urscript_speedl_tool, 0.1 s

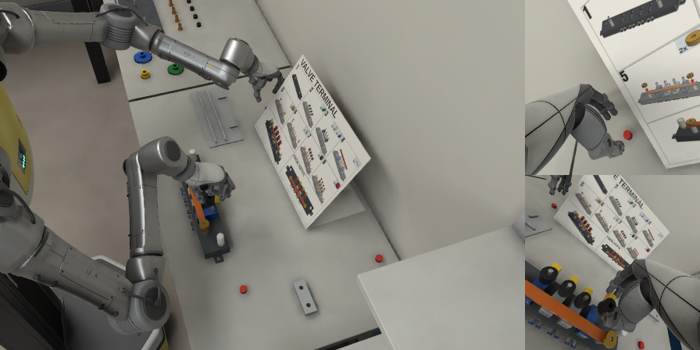R -110 1095 741, 3 99 -10, 95 1 32, 35, tips 14 24 134, 26 75 135, 7 75 135, -11 47 60. L 42 1145 1178, 0 100 -1, -83 -1 -55, 49, tips 13 -18 134, 26 -83 135, 7 -84 136, -11 -44 71. Base. Camera 1221, 2 80 60, 100 -2 0

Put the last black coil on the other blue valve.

speedl(in_tool([0.000, 0.000, 0.000, 0.00, 0.00, 0.00]), a=5) # right
rq_move(205) # right
set_thumb([0.000, -0.010, 0.000]) # right
set_index([0.000, 0.000, 0.000]) # right
set_middle([0.000, 0.000, 0.000]) # right
set_ring([0.000, 0.000, 0.000]) # right
speedl(in_tool([-0.005, -0.011, 0.070, 0.00, 0.00, 0.00]), a=5) # left
rq_move(133) # left
set_thumb([0.000, 0.000, 0.000]) # left
set_index([0.000, 0.000, 0.000]) # left
set_middle([0.000, 0.000, 0.000]) # left
set_ring([0.000, 0.000, 0.000]) # left
set_base([0.000, 0.000, 0.00])
